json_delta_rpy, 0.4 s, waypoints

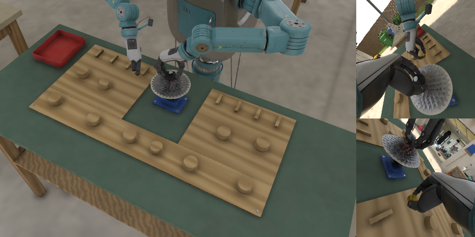R 507 -25 72, 0 0 -100, 70 71 0, 8, tips 15 31 124, 15 63 125, 7 45 63. L 500 139 147, 0 -2 -100, -34 94 -2, 34, tips 16 -22 124, 24 -71 126, 6 -71 125. Base. Camera 1160 662 960, -50 -36 -79, -61 79 2

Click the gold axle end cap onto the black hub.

{"right": {"position": {"x": 0.1, "y": 0.0, "z": -0.1}, "grip": 0.00, "thumb": {"thumb_x": 1.2, "thumb_y": 17.0, "thumb_z": -5.9}, "index": {"index_x": 2.6, "index_y": -17.5, "index_z": -5.8}, "middle": {"middle_x": 0.0, "middle_y": 0.0, "middle_z": -0.1}}, "left": {"position": {"x": -0.3, "y": 0.0, "z": 0.1}, "rotation": {"roll": -0.2, "pitch": -0.1, "yaw": -48.0}, "grip": 0.19, "thumb": {"thumb_x": -0.8, "thumb_y": -1.7, "thumb_z": -0.5}, "index": {"index_x": -0.5, "index_y": 2.6, "index_z": -0.5}, "middle": {"middle_x": 0.0, "middle_y": 1.7, "middle_z": -0.8}}, "base": {"forward": 0.0, "left": 0.2, "turn_left": 0.0}}
